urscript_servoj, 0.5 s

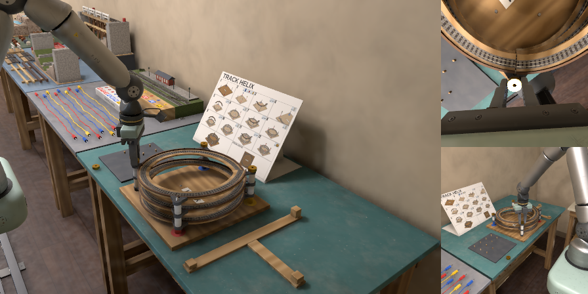R joints 26 21 14 121 -8 39 30, 449 -102 125, 0 0 -100, -59 -80 0, 23. Torso joints 512. Base. Camera 36 -1085 691, 53 72 -45, 81 -59 3
servoj([0.4580, 0.3633, 0.2501, 2.1120, -0.1436, 0.6818, 0.5245])
rq_move(201)
set_torso([0.512])
set_base([0.000, 0.000, 0.0000])

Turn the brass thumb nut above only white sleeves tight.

servoj([0.2328, 0.3532, -0.0122, 2.1170, 0.0092, 0.6726, 1.4860])
rq_move(254)
set_base([0.000, 0.000, 0.0001])
